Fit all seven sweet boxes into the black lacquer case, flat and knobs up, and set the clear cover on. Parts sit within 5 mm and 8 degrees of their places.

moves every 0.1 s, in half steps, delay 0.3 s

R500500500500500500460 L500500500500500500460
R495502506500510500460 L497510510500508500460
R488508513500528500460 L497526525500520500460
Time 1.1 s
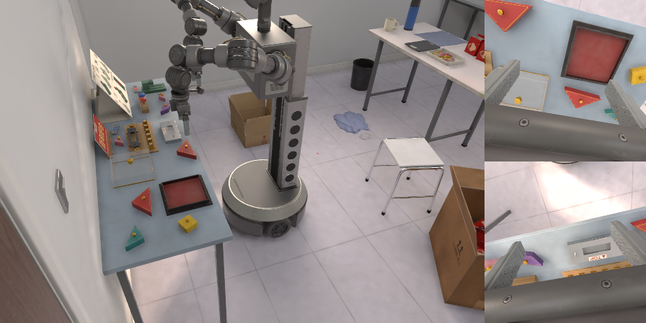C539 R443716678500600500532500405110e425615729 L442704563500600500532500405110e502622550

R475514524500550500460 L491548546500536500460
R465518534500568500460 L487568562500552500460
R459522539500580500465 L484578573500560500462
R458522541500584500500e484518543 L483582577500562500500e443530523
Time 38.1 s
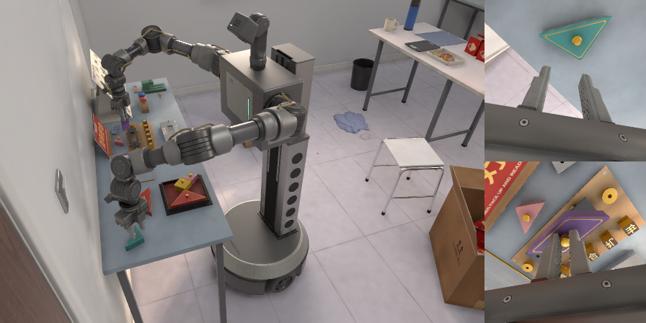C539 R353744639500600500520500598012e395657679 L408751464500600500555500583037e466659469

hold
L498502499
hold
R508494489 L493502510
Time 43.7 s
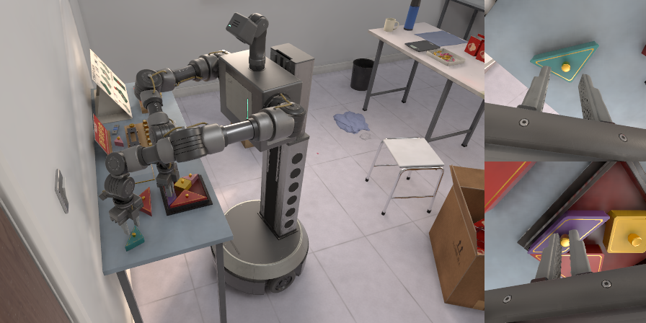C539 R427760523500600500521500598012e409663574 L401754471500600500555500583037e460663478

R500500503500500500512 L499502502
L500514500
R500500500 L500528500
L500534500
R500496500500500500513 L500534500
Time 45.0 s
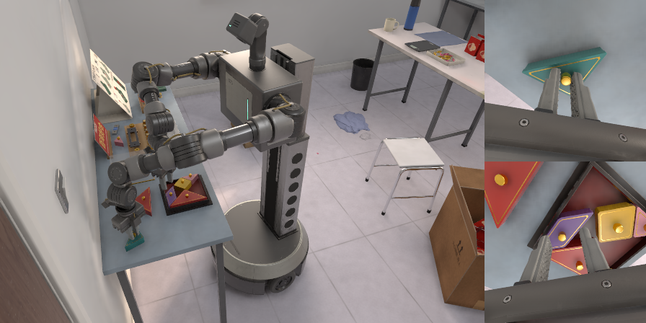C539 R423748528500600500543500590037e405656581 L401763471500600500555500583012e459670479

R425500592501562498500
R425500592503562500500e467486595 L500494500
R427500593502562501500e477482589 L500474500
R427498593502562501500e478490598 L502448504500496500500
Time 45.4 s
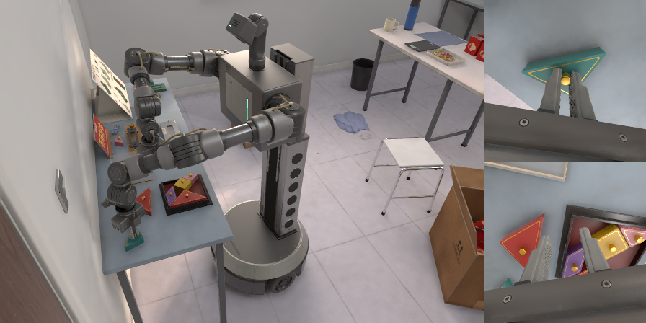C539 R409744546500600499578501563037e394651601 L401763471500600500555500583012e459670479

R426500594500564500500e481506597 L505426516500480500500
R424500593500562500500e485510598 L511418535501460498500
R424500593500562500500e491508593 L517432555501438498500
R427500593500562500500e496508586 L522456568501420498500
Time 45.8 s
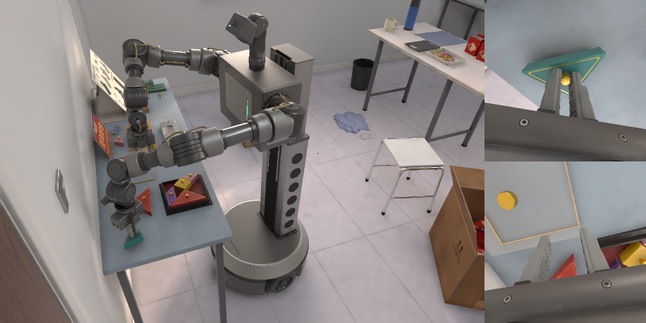C539 R394744565500600500597500523037e389650620 L401758471500600500555500584012e460666478

R428498591500562500500e501508580 L524476575500414500500e509478491
R427498590500562500500e503508574 L525488578500412500500e504474501
R425500592502560501500 L525494581501412498500e501480506
R424500593502562501500 L524496582501410498500e496486512
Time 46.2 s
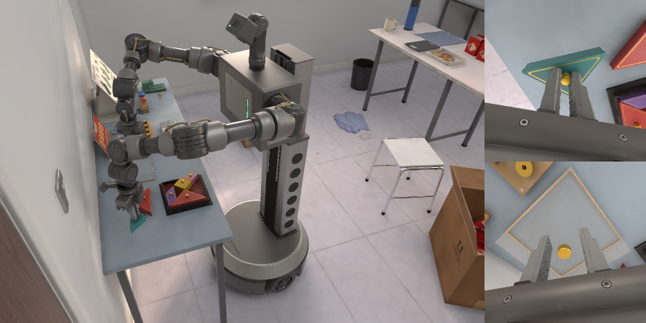C539 R378744584500600500598500478037e387652640 L404745481500600500517500599012e463658474

R424502593500562500500 L525500581500410500500e492494514
R427506590500562500500 L524500579500410500500e491490518
R431520584502560501500 L525500581503410500500e488492523
R440534575502556501500 L525500581503412500500e487496525
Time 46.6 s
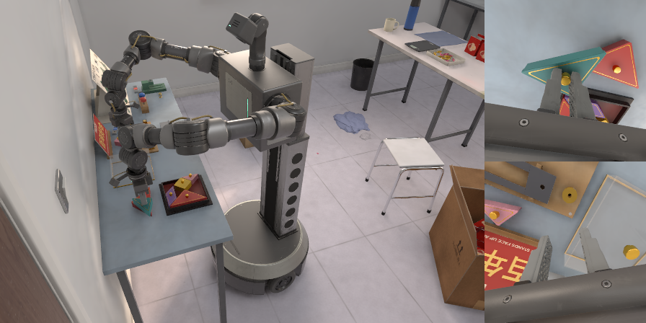C539 R363744603500600500579500438037e388654654 L409743497500600500456500590012e463653475

R459540552502544501500 L524500579500410500500e484500528
R478540526499530502500 L525502578500410500500e482500534
R491526509499516502500 L525502581501410498500e482498539
R499510502 L527504579501412498500e481498543
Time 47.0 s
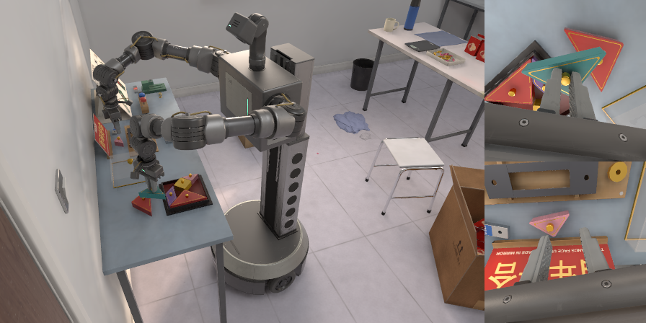C539 R349748621501600500546500411037e389658661 L414743514499600500412499547012e461652479

R501500498502500501500 L523512577500414500500e480506545
L522520568500418500500e481504546
L516526549500434500500e485512534
L510526527500454500500e491518516
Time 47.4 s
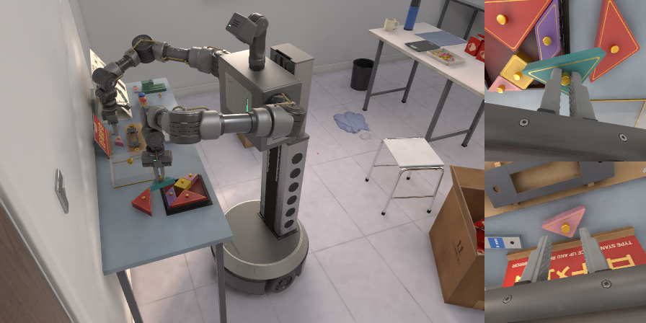C539 R346754625500600500532499405037e388662662 L419744530500600500401500486012e457652487

L503518512502474501500
hold
hold
L501498498
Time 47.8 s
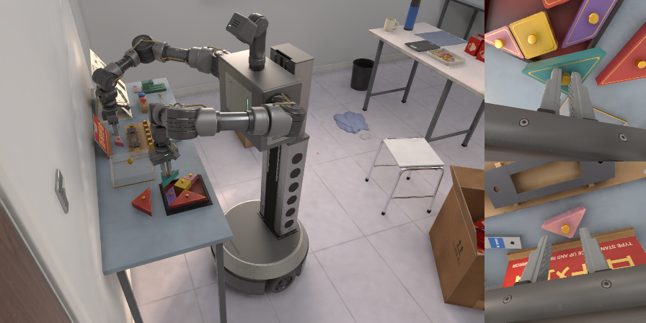C539 R346754625500600500532500405037e388662662 L423749541500600499418499443012e454654494

hold
L500502500
L500506500
L500510500500500497500
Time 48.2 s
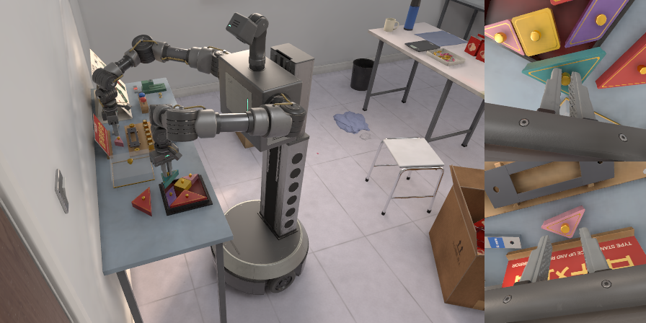C539 R346754625500600500533500405037e388662662 L423750541499600500421500439012e454655494

L501512498
L501512498
L500512500
L500512500
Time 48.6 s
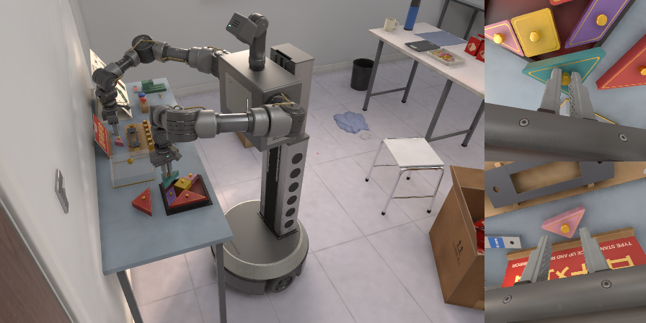C539 R346754625500600500533500405037e388662662 L423751541500600500421500439012e453656495

L500512500
L500510500
L500510500
L503512500
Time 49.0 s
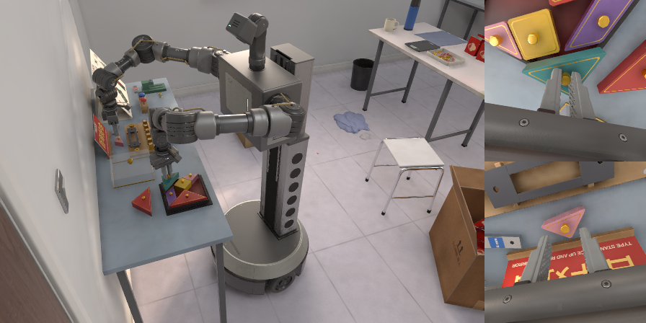C539 R346754625500600500533500405037e388662662 L423753541501600500421500439012e453658495

L503512500
L502512501
L500512500
L500512500
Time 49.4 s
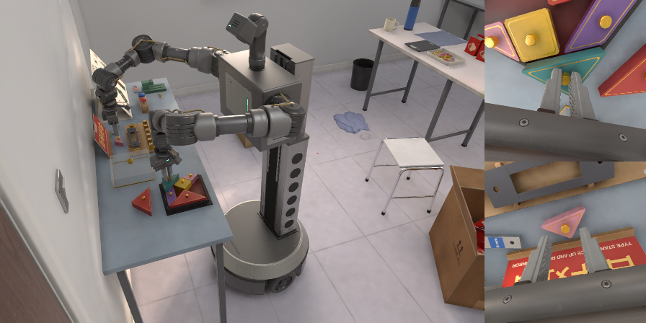C539 R346754625500600500533500405037e388662662 L423756541501600500421500439012e453660495

L500512500
L500512500
L500512500
L500510500
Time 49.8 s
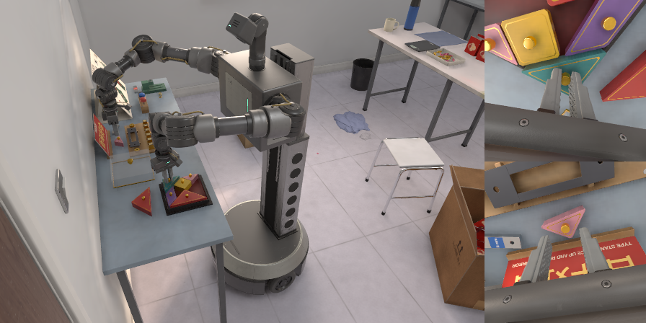C539 R346754625500600500533500405037e388662662 L423758541501600500421500439012e452662495

L500506500
L500504500
hold
hold
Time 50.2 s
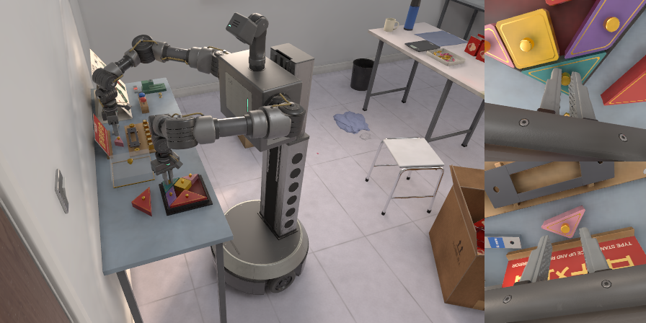C539 R346754625500600500533500405037e388662662 L423761541501600500421500439012e452664496

hold
R500514500 L500500500500500500512
R500528500
R500536500
R500534500
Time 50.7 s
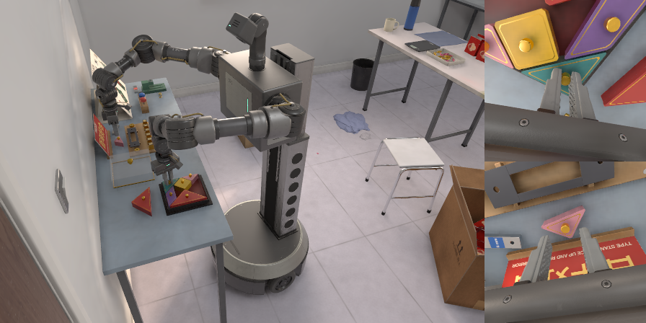C539 R346754625500600500533500405037e388662662 L423761541500600500421500439012e452664496

R500528500
R500520500500500500463
R501510498
R501504498
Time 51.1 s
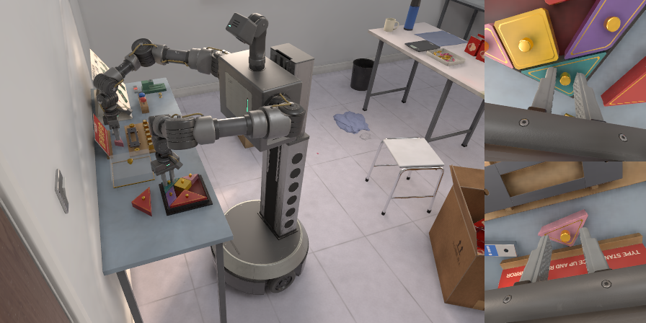C539 R346761625500600500532500405037e388665661 L423761541500600500421500439024e452664496

hold
hold
hold
R500496500 L501496498500500500513
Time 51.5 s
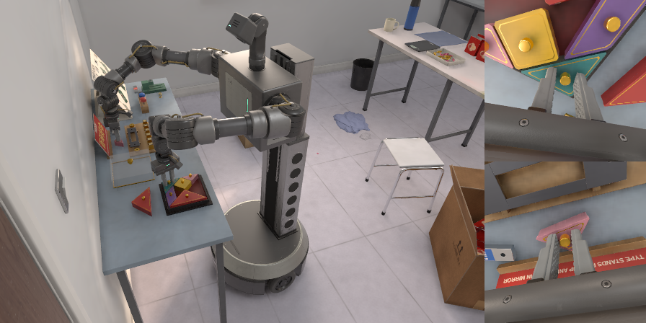C539 R346763625500600500532500405012e388667660 L423761541500600500421500439024e452664496

R500476500 L501478496
R504452498499498502500 L497458488
R516424492500486500500 L482452457500502500500
R530410482500472500500e510442517 L465458422e520460460
R555422466500454500500e511446513 L456474401500504500500e520472455
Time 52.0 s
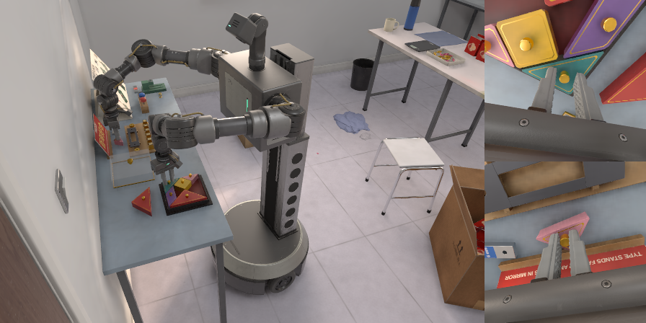C539 R346760624500600500533500405011e388666661 L423759540500600500421500439030e452663495

R578446451501438498500e509458509 L453488391e520484460
R590472445501432498500e504474498 L455498393500504500500e516496465
R594488443501430498500e501482488 L451498395e512498474
R597498442500428497500e495488479 L452498393500502500500e509502484
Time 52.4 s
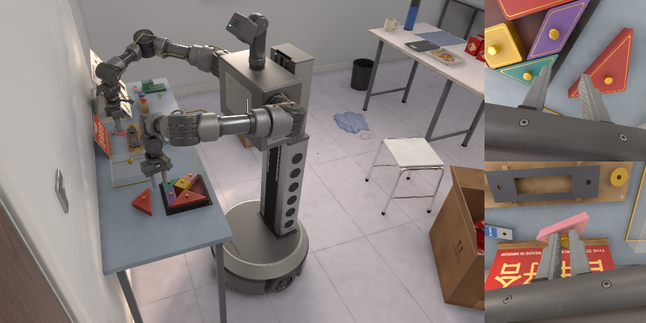C539 R354744619499600500555500416011e390656665 L416751525500600500419500441037e456656488

R599500439500428497500e494490468 L452500393500502500500
R597500435498428499500e492488457 L454500397499504502500
R594500433500430500500 L460502406
R589500429501430498500 L467502426499502502500
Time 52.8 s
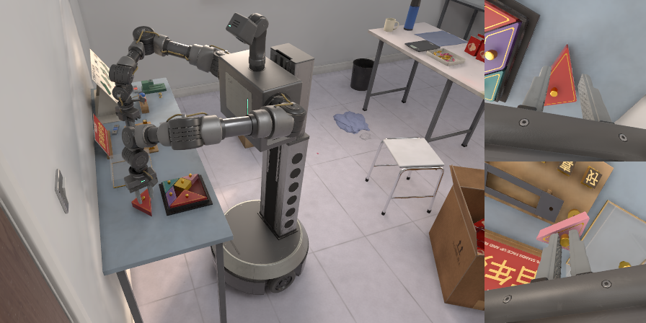C539 R373742608500600500588500453011e390652663 L406751503501600500418501442037e458656483

R586502427501430498500 L476504448
R583500420498428499500 L487504473
R577500418498430499500e500490401
R574498416500430500500e506486393 L500498500
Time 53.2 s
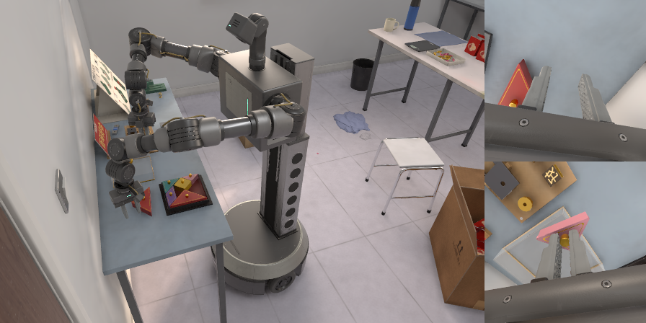C539 R392742594500600501600500501011e388650651 L398751485500600500417500444037e457659484

R569500412500430500500e513490388
R566500407500430500500
R561500403498430499500
R559500402498430499500
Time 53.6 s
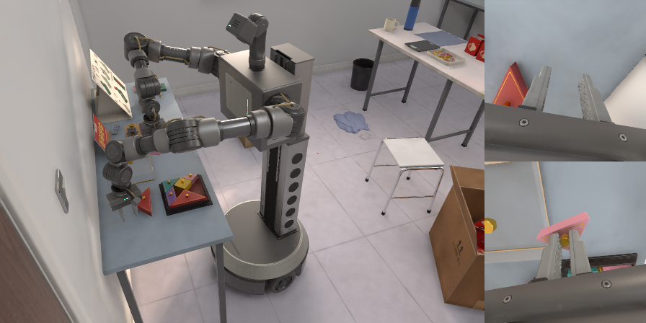C539 R408742577499600500587500550011e388648631 L397752483500600500417500444037e456661486

R556500400500430500500
R553500400500430500500e547496395
R552504402500430500500e552496402
R549514407498432499500e555502409
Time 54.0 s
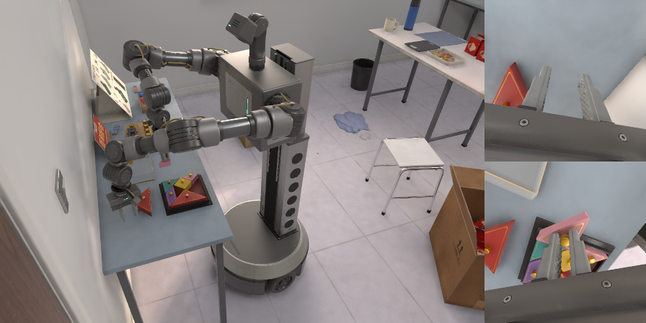C539 R420742557500600500552500585011e392647608 L397752483500600500417500444037e456660486

R545524419498438499500 L500500500
R531530441497450500500
R518534466499466502500
R507524488499482502500
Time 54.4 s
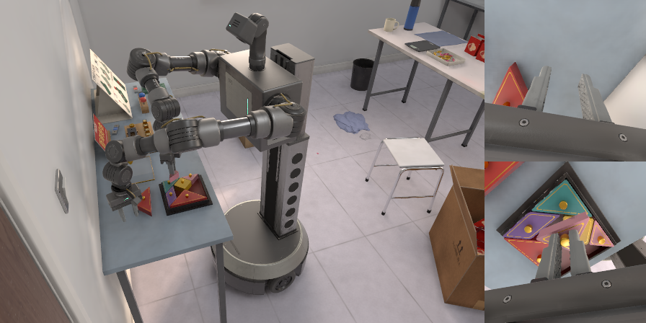C539 R430744537500600501506499600011e403647587 L397752483500600500417500444037e456661486

hold
hold
hold
hold
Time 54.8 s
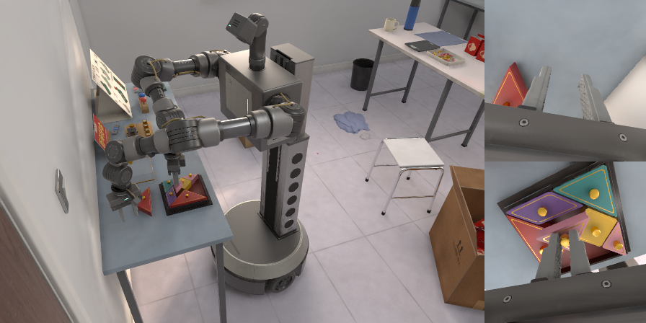C539 R434750530499600500484500599011e409651578 L397752483500600500417500444037e456661486

R500502500
R500506500501500498500
R500510500
R500512500
R500512500
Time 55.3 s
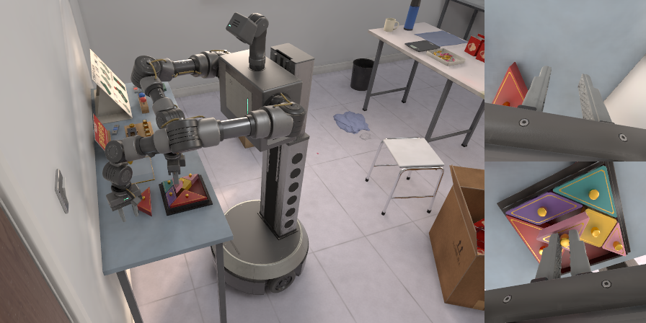C539 R434750530500600500484500599011e408651578 L397752483500600500417500444037e456661486

R502512501
R502510501
R500510500
R500512500
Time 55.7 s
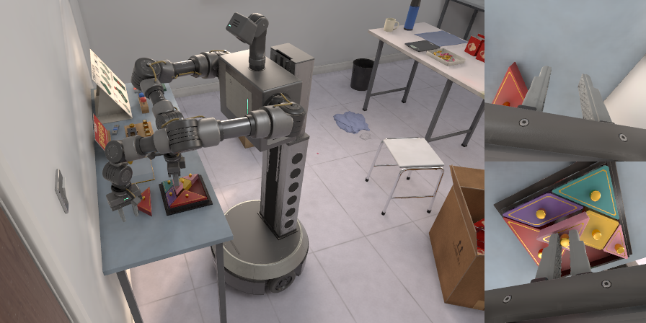C539 R434752531500600501484499599011e408653577 L397752483500600500417500444037e456661486

R500512500
R501512498
R500512500
R500512500
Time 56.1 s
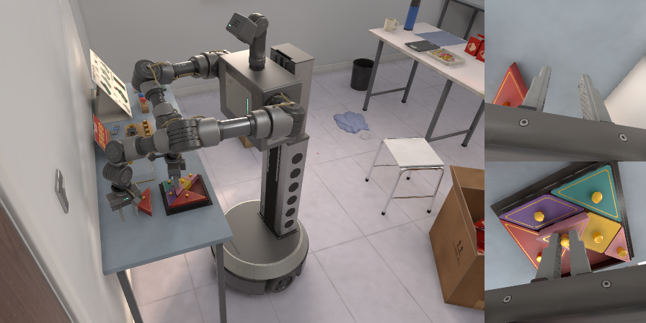C539 R434755531500600501484499599011e408655577 L397752483500600500417500444037e456661486

R500510500
R502510501
R502512501
R500512500
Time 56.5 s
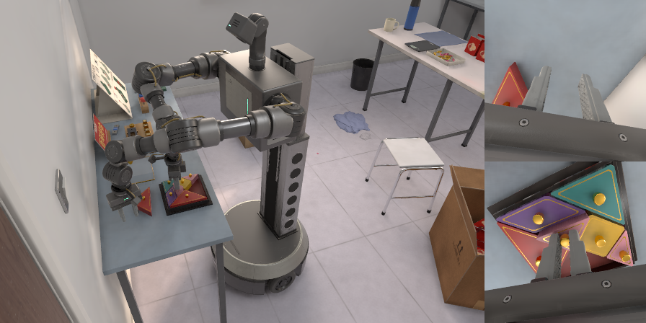C539 R434757530500600500484500599011e408657577 L397752483500600500417500444037e456661486

R500512500
R500510500
R500506500
R500504500
